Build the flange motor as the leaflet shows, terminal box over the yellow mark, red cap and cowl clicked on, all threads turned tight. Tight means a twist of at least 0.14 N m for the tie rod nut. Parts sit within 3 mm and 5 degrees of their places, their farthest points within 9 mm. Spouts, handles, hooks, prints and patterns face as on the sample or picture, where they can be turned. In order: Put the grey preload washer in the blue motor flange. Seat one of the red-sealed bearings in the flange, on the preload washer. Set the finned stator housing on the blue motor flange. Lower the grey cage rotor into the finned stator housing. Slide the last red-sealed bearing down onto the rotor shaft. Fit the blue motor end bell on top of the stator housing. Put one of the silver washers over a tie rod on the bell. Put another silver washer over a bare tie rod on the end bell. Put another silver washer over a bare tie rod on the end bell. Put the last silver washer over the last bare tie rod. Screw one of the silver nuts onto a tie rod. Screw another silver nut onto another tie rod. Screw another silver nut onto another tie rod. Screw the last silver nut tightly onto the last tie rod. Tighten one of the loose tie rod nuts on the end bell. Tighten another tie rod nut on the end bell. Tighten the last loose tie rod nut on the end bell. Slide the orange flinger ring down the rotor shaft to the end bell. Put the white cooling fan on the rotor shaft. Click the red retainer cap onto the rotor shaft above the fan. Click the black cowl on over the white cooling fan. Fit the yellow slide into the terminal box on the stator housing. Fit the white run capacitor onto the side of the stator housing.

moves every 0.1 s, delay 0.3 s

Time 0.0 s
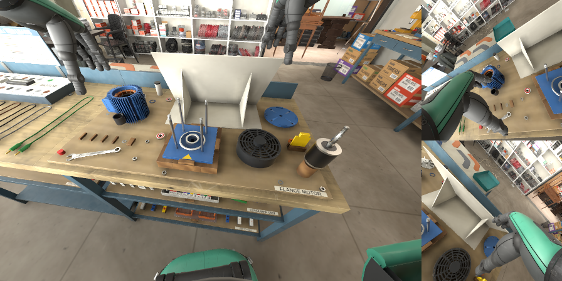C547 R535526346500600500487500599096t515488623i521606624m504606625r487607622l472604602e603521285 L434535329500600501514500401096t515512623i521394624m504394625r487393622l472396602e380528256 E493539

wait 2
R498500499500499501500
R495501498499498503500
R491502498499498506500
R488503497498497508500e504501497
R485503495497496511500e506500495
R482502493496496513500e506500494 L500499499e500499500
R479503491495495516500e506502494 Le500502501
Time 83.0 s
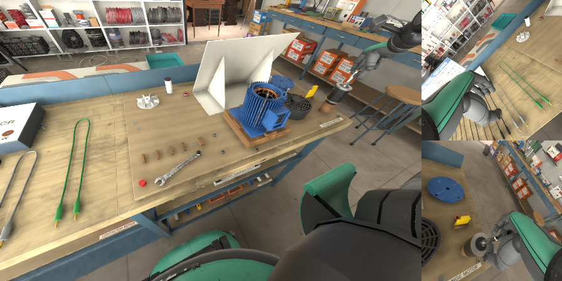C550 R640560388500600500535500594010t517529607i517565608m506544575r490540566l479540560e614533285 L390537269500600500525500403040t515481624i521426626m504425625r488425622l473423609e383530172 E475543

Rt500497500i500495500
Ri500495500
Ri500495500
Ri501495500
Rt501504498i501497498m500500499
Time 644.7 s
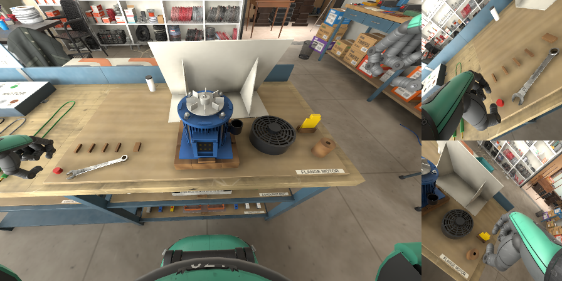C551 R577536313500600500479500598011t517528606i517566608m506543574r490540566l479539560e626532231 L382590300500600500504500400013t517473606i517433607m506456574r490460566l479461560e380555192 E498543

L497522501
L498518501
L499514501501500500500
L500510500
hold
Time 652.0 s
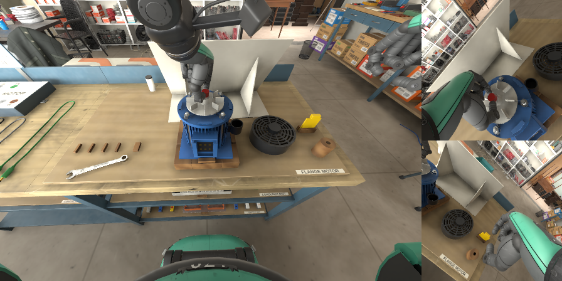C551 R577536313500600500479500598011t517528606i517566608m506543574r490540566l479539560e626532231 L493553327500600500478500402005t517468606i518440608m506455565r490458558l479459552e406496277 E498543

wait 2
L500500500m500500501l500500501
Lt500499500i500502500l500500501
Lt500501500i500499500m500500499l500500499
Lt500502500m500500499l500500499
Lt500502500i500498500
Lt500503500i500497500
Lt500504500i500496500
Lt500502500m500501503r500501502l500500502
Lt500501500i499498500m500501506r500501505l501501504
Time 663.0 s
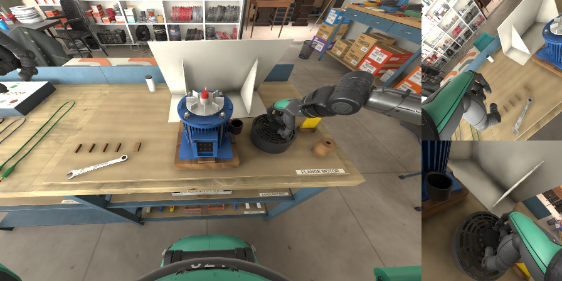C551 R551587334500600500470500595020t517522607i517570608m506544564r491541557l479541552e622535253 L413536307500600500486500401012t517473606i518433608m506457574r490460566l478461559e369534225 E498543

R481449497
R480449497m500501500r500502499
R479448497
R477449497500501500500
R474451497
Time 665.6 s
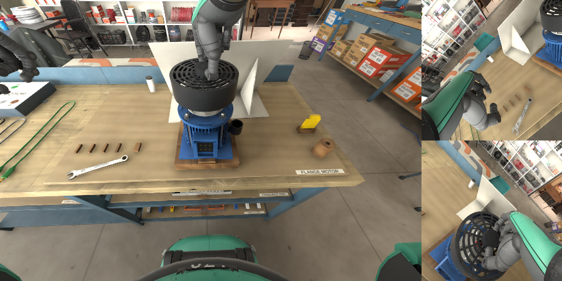C551 R495539326499600500473500596021t517522607i517570608m506545563r490543556l478542551e585509291 L413536308500600500486500401012t517473606i518433608m506457574r490460566l478461559e369534225 E498543

R500514499
R500510499
R500506500
R500505500
hold
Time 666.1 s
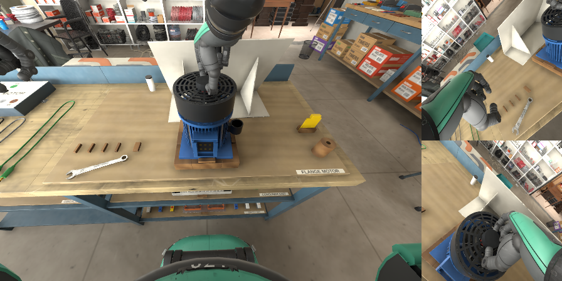C551 R495547326499600499473501596021t517522607i517570608m506545563r490543556l478542551e587512291 L413536307500600500486500401012t517473606i518433608m506457574r490460566l478461559e369534225 E498543

hold
hold
R500502500
R500505500
R500508500
R500512500
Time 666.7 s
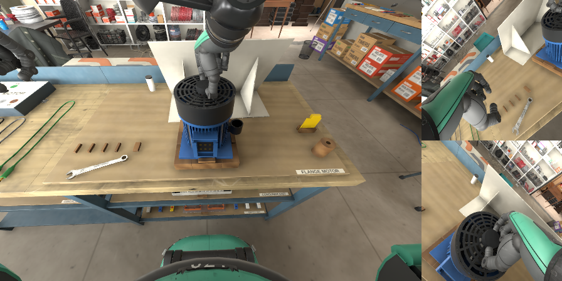C551 R495549326499600499473501596021t517522607i517570608m506545563r490543556l478542551e587513291 L413536307500600500486500401012t517473606i518433608m506457574r490460566l478461559e369534225 E498543

R500514500
R500516500
R500516500
hold
hold
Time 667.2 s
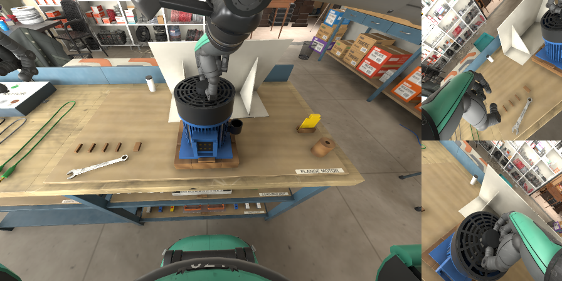C551 R495550327498600500474499596021t517522606i517571607m506545563r490543556l478542551e587514292 L413536308500600500486500401012t517473606i518433608m506457574r490460566l478461559e369534225 E498543

R500512501
R500509500
R500505500
R500501500
R500499500
R500497500
R500497500
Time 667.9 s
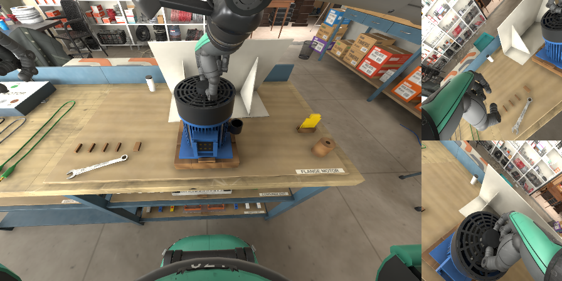C551 R495550326498600500473500596021t517522606i517571607m506545563r490543556l478542551e587514291 L413536307500600500486500401012t517473606i518433608m506457574r490460566l478461559e369534225 E498543

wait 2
R500499500
R500500500t501519493i503482492
Rt500507498i501493498
Rt500499500i500501500
Rt500498500
Rt500498500i500502500
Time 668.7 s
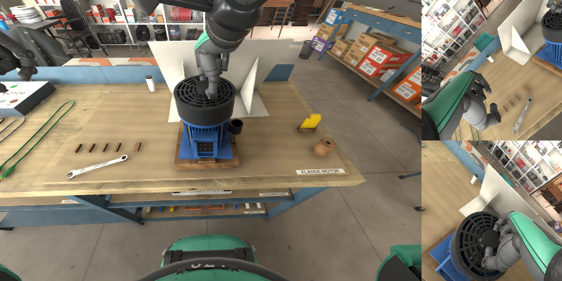C551 R495549326499600499473500596023t517520607i517571608m506545563r490543556l478542551e587514291 L413536307500600500486500401012t517473606i518433608m506457574r490460566l478461559e369534225 E498543

Rt500498500i500502500
Rt499495501i499507500m500499502r500499501l500499501
Rt499495501i499506499m500499505r500499502
Rt499498499i499503499m500500506r500498506l501498505
Rm500500506r500499504l501499504
Rt500501499m500500505
R500496500m500499504r500498503l501498503
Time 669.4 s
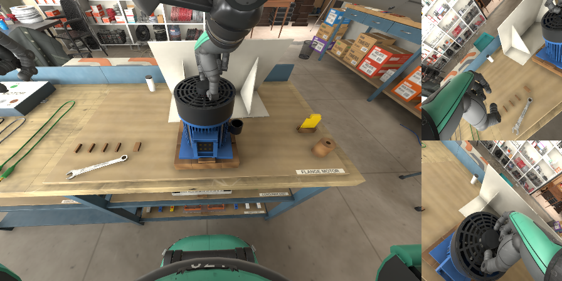C551 R495549326499600499473501596031t516515608i516578608m506544567r490542557l478541552e587514291 L413536307500600500486500401012t517473606i518433608m506457574r490460566l478461559e369534225 E498543

R500492500m500499503r500498504
R500485500l500499502e499490497
R500481499r500500502
R500482499r500501501l500501501
R500488499r500501501
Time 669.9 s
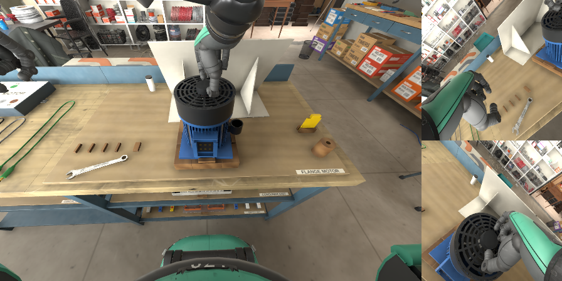C551 R495547326499600499473501596029t516516607i516578607m506543574r490539564l479538558e587513291 L413536307500600500486500401012t517473606i518433608m506457574r490460566l478461559e369534225 E498543

R500494500l500501501
hold
Rl500500501
hold
R501500500
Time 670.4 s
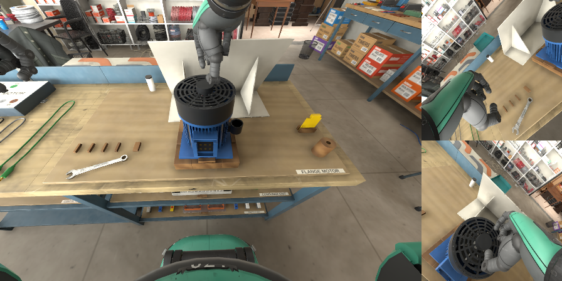C551 R495540326499600499473501596029t516516607i516578607m506543574r490540566l479539559e586509290 L413536307500600500486500401012t517473606i518433608m506457574r490460566l478461559e369534225 E498543

R505500500501498499500t500503499i500497499l500500499
R510501500503496498500t500501500i500499500l501500500
R520503500505493497500t501504499i501496499m500500499l500500499
R530505501507489495500t501500500i500500501m500500501l500500501
R538507501508486494500t500499500
R541508501509485493500m500500501
R542507501509485493500i500501500e538516468
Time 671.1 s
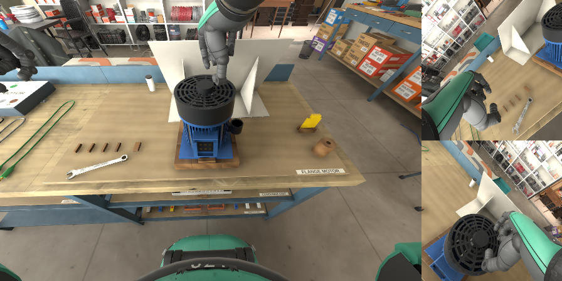C551 R499541326501600503468498595026t516518606i516576607m506543574r490540566l479539559e590511288 L413536307500600500486500401012t517473606i518433608m506457574r490460566l478461559e369534225 E498543

R542507501509485493500e537515463
R542507501509485493500
R542507501510485493500
R543509502510485493500
R543509502509485493500
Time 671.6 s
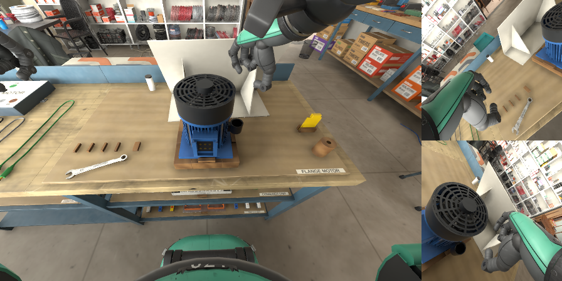C552 R520544328510597521443489582027t516517606i516576608m506543575r490540566l478539560e610519273 L413536307500600500486500401012t517473606i518433608m506457574r490460566l478461559e369534225 E498543

R541510501509485493500
R540511501509485493500
R540513501509485492500
R540514502510485492500
R539517502510484493500
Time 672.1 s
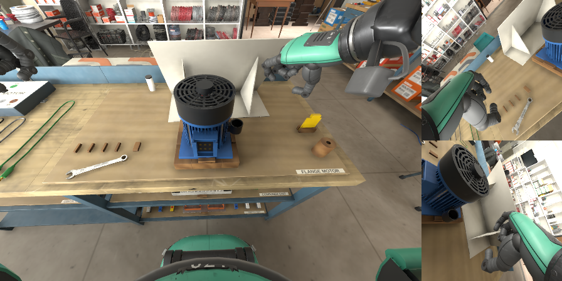C551 R542549330513591540422484560027t516517606i516577608m506543575r490540566l478539560e623529249 L413536307500600500486500401012t517473606i518433608m506457574r490460566l478461559e369534225 E498543

R540520502509484493500
R539522502509485493500
R538524501510485492500e498508476
R537525501510484492500e498510480
R536525502510484492500
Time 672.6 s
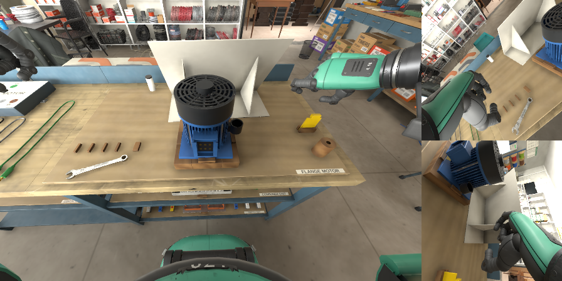C551 R565558331509580560406487531027t516517606i516577608m506543575r490540566l478539560e626534224 L413536307500600500486500401012t517473606i518433608m506457574r490460566l478461559e369534225 E498543

R534524502509486493500
R530521502507488494500
R521517505505491495500
R511514507503494497500
R504511509502497498500
